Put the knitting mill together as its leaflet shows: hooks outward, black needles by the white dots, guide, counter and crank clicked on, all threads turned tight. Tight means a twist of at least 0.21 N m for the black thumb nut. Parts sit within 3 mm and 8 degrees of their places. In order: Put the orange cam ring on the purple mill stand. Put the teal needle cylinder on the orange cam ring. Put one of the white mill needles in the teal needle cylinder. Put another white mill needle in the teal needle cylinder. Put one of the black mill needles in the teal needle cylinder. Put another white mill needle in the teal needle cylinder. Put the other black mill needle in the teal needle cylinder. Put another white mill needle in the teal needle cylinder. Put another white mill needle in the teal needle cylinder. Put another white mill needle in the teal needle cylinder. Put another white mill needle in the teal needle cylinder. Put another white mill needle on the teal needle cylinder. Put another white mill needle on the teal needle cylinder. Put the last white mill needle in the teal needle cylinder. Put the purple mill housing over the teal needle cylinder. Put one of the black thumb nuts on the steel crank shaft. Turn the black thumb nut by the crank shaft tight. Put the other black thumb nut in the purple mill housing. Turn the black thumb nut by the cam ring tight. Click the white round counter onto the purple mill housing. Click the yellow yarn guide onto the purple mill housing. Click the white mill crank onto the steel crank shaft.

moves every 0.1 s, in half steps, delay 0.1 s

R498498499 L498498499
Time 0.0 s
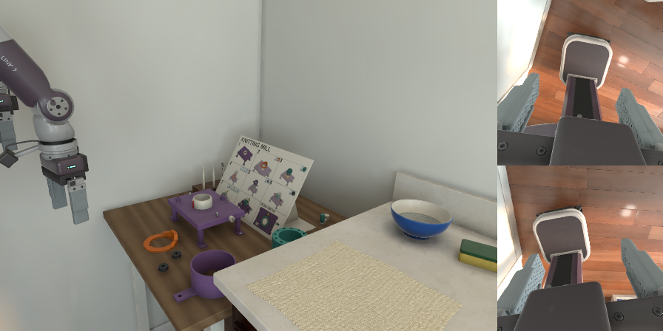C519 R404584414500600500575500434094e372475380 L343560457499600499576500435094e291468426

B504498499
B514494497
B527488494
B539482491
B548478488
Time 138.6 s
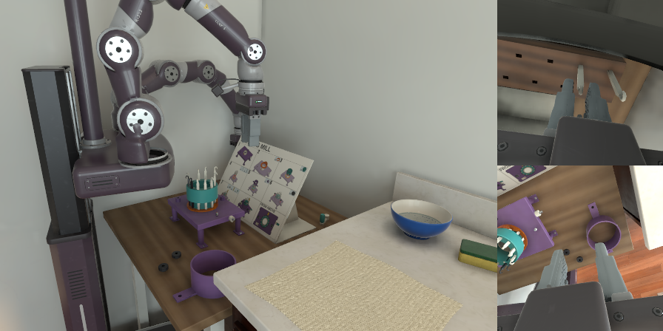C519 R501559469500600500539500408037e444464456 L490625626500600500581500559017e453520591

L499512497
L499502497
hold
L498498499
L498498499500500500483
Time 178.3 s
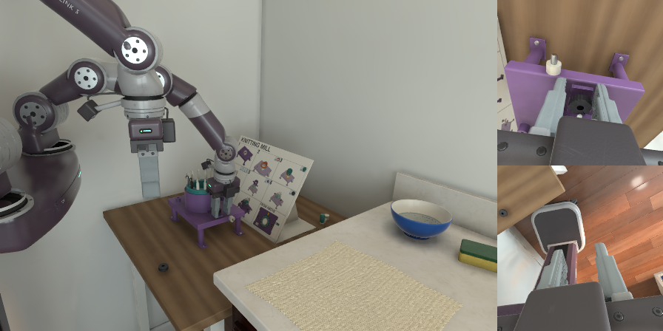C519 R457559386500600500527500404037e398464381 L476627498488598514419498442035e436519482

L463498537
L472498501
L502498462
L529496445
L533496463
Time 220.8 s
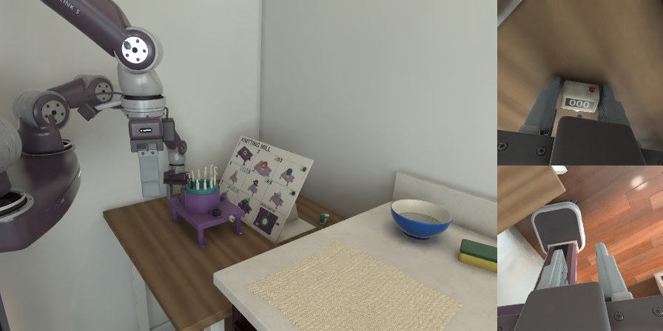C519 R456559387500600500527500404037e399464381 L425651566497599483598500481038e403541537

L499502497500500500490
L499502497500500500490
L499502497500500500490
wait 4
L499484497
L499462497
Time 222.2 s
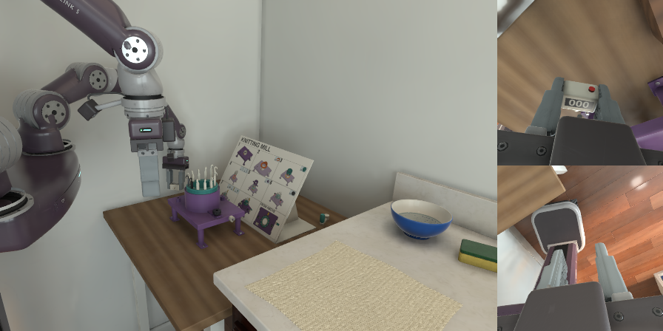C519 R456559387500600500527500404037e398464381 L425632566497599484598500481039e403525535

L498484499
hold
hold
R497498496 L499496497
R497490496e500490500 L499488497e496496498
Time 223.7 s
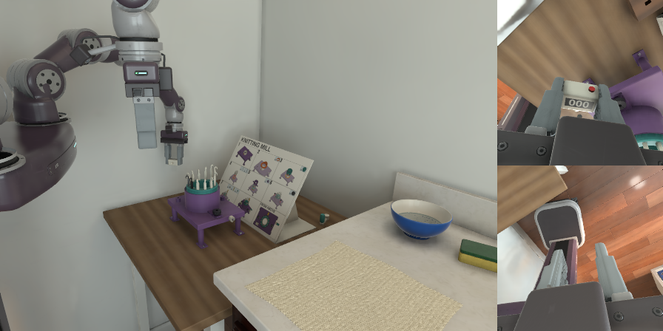C519 R457537387500600500527500404037e398444381 L425607566496599483598500481039e402501534

R496486498e506476501 L499484497
R499496497
hold
hold
hold
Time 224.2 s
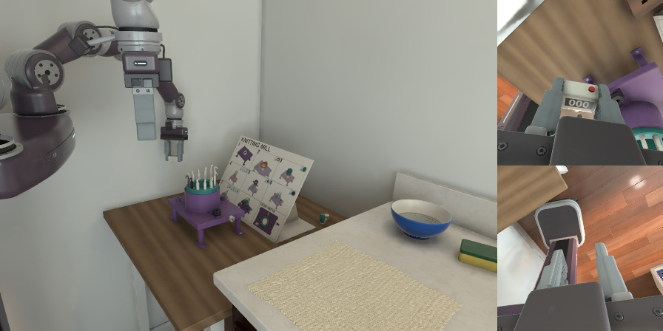C519 R457534387499600500527500404037e399439381 L425604566496599483598500481039e402497534

L500502487513510493500
L506510476529520488500
L510514464541526483500
L513516457548530478500
Re501500498 L517516455551528472500e498484447
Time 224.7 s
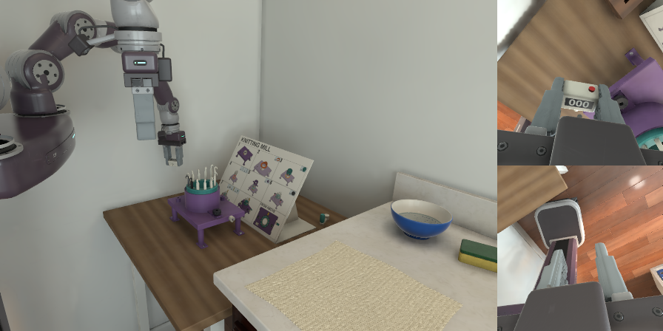C519 R457534387499600500527500404037e399439381 L427607561505600506594497465039e403491529

Re500498500 L516514457549524467500e493506449
L517514455550524465500e496526460
Re500500500 L521512452551524463500e503546463
L520512449551526463500
L519512447551526463500
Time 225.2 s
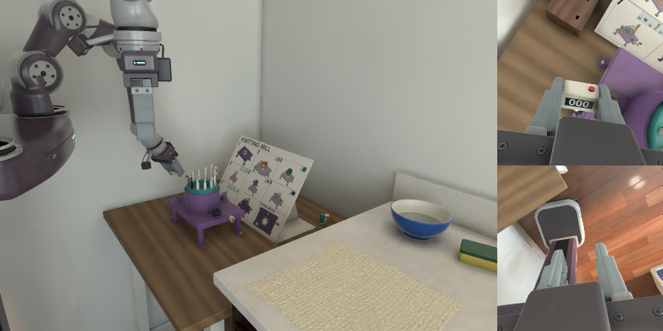C519 R456534387500600500527500404037e399439381 L432611549539580545581493442039e403494517

L518512444551526459500
L516510443550526456500
L515512442547524457500
L513516446543520457500
L507520456532514465500
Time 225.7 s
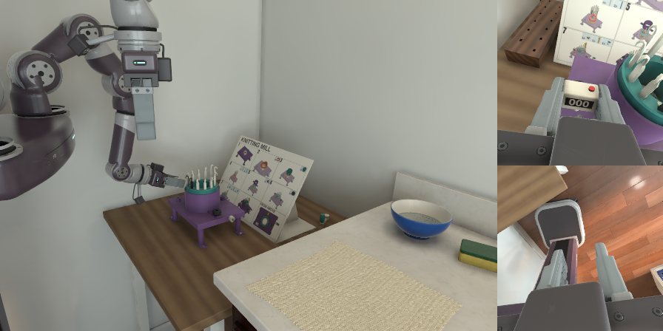C519 R457534387500600500527500404037e399439381 L437615534573536559563498423039e403523509

L502522470521510477500
L499516484510504489500
L499506493504502497500
hold
hold
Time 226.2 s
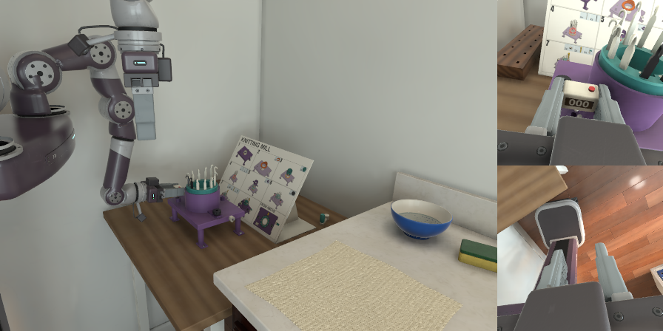C519 R457534387500600500527500404037e399439381 L438618529580516557558500419039e400541503

L496502500
L496506500
L496508500
L496510500
L497510501
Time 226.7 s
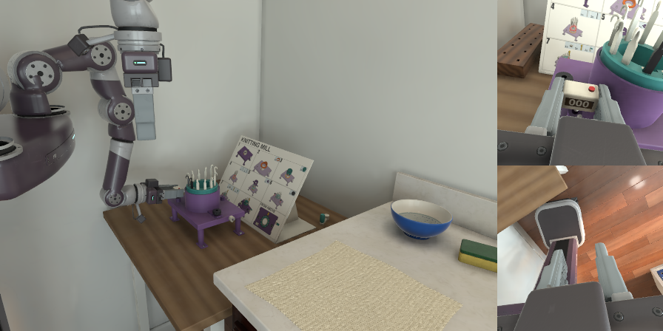C519 R457534387500600500527500404037e399439381 L437620529580517557558500419039e399542504

L498508499
L500504500
hold
hold
hold
L500498500500502500500
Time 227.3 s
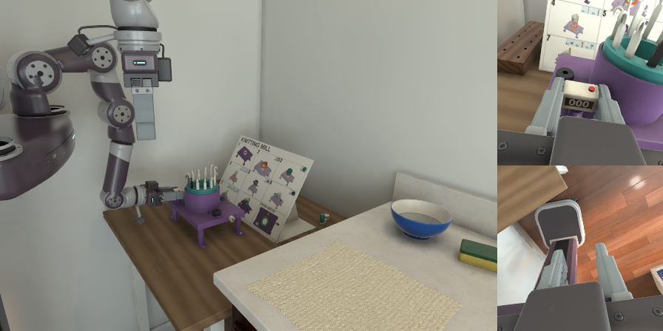C519 R456534387500600500527500404037e399439381 L437622529580517557558500419039e399544504

hold
L497502501500500500500
L497506501
L500510500
L500512500
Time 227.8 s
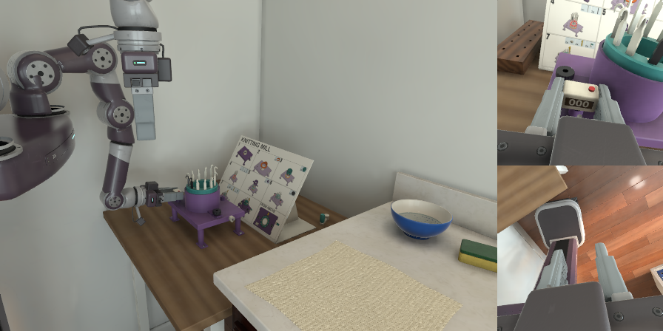C519 R457534387500600500527500404037e399439381 L437623529581517557558500418039e398545504

L500512500
L502516501
L501518503
L501516503
hold
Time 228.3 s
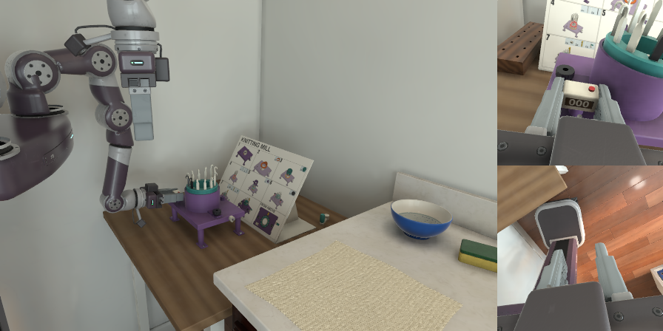C519 R456534386500600500527500404037e399439381 L437623529581515557558500418039e398547504

hold
L499512502
L499506502
L499502502
L498498499
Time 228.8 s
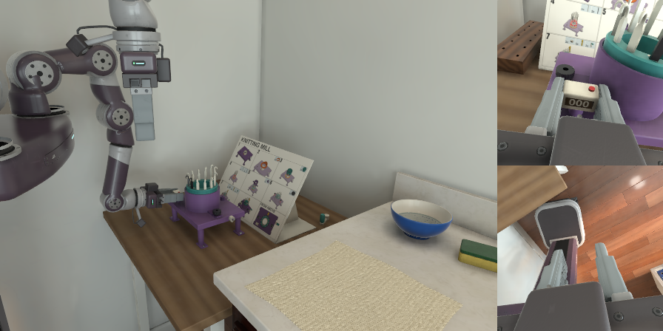C519 R456534387500600500527500404037e399439381 L437623529581516557558500418039e398546504

hold
hold
hold
L497496501499500502510
L497496501499500502508
L498498499
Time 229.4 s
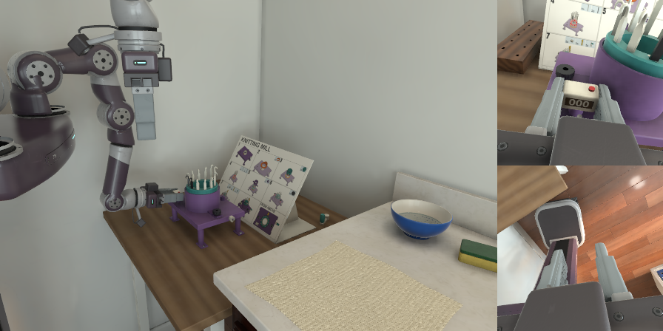C519 R457534387500600500527500404037e399439381 L437623529581516557558500418043e398546504

hold
L497500496
L485496490
L474494482497500501500
L464488479489498503500
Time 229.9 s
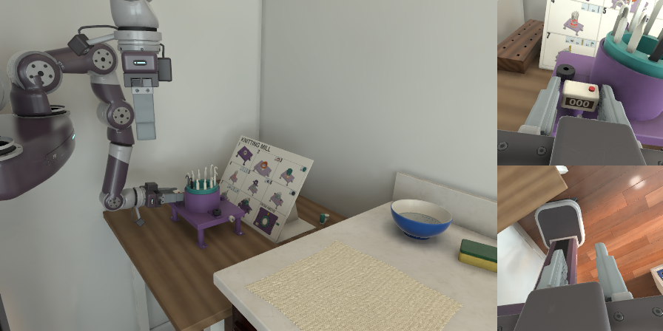C519 R457534387500600500527500404037e399439381 L436623528580517557558500418047e398545504

L463482485480494508500
L475472500461488514500
L488462519443482518500
L497450532435474516500
L502442539434466513500
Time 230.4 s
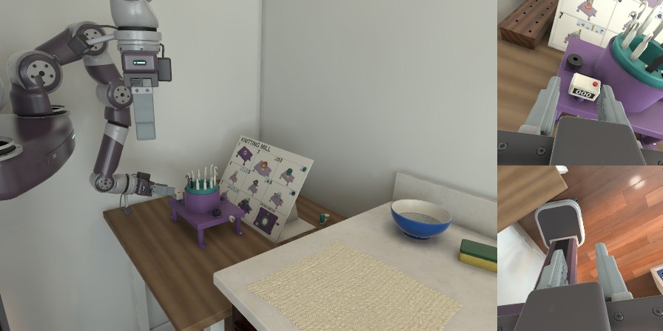C519 R456534387499600500527500404037e399439381 L428617527573541555565483426047e399527508

L505438541438458510500
L504436543440450507500
L506438539442448508500
L508442536443448510500
L513450532444446516500
